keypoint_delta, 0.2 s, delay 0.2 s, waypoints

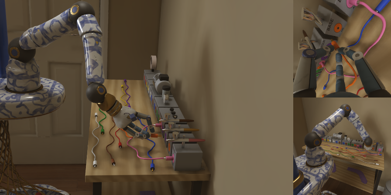R 32 600 1190, 74 67 8, -67 74 -5, 18, tips 0 -32 146, 7 -6 146, -9 -5 145. Base. Camera 660, 2 35 94, 100 -6 0

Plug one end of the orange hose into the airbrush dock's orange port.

R519520457492509515497501512t500499499i487494493m513502495 B500500500
